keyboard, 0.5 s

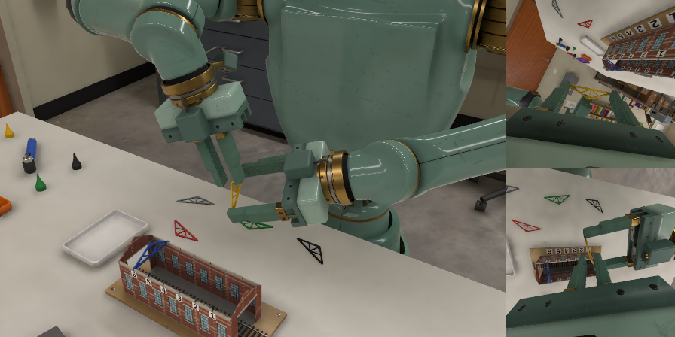R -34 358 569, 32 94 -7, 90 -33 -27, 16. L -13 385 568, -90 33 27, -19 26 -95, 74. Camera 550, 0 52 85, 100 0 0

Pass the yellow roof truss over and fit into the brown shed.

R> d5 f16 s1 L> x5
